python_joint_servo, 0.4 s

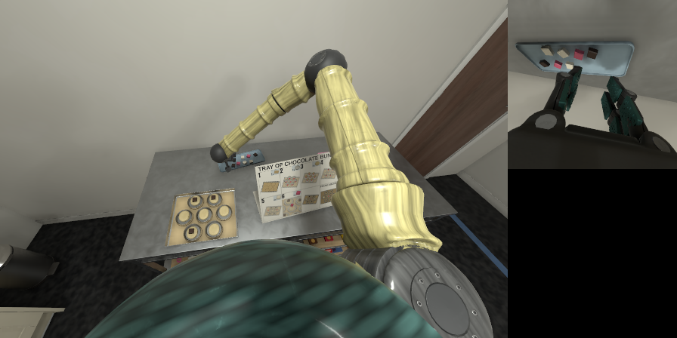R joints 105 23 43 106 49 62 -55, 806 -123 923, 59 -24 -78, 38 93 0, 46. Torso joints 783. Base. Head -20 50. Camera 122 -27 1627, 60 -22 -77, -34 -94 0
arm.servo_j([1.829, 0.400, 0.745, 1.851, 0.851, 1.083, -0.954])
arm.gripper.move(0.046)
torso.move(0.783)
base.move(0.000, 0.000, 0.000)
head.move(-0.349, 0.873)

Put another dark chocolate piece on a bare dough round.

arm.servo_j([1.783, 0.406, 0.725, 1.777, 0.809, 1.045, -0.957])
head.move(-0.347, 0.872)
